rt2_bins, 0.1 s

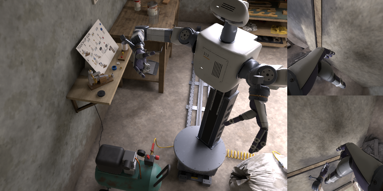R 461 -136 533, 2 92 40, 75 25 -62, 72, tips 15 -12 123, 15 105 124, 6 44 75, -10 40 66, -21 38 60. L 482 365 537, 73 -20 -66, -12 -98 16, 96, tips 15 12 123, 21 -106 124, 4 -106 125, -13 -107 122, -28 -104 102. Base. Camera 984 483 1215, -42 -53 -74, -76 65 -3

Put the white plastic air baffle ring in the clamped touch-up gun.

0 137 117 137 153 141 120 65 128 128 128 128 128 128 128 128 128 128 128 128 128 128 128 128 128 128 128 128 128 0 128 128 128 128 128 128 128 128 128 128 128 128 128 128 128 128 128 128
